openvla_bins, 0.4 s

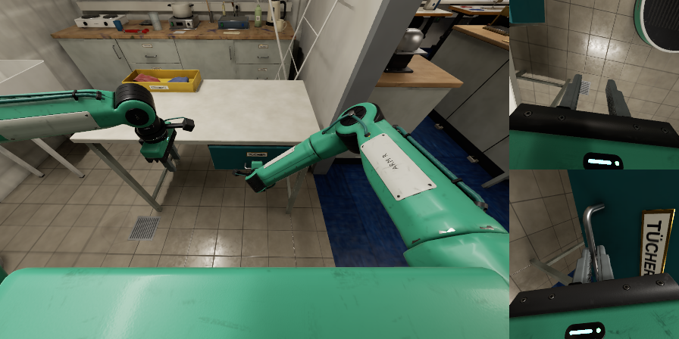R 11 -3 853, 0 -22 97, 0 -97 -22, 10. L -257 -23 540, -1 55 84, -1 84 -55, 37. Base. Head 0 52. Camera 1385, 0 -62 -79

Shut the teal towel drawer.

128 123 131 128 128 128 0 128 128 128 128 128 128 87 128 128 128 128 128
